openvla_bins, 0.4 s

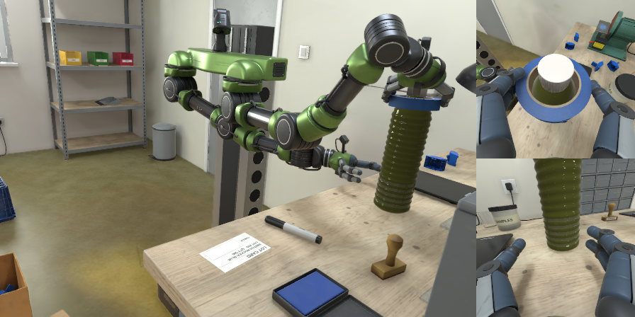R 378 42 1002, 47 28 -84, -88 10 -46, 96, tips 0 -57 145, 12 56 146, -12 56 146. L 423 -144 835, 36 28 89, 87 23 -43, 101, tips 0 59 146, 12 -54 147, -12 -62 147. Camera 550, 6 -94 -32

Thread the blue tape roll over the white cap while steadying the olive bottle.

128 128 128 128 128 128 194 128 128 128 128 128 128 128 128 128 128 128 128 128 128 128 226 128 135 128 128 121 128 128 121 128
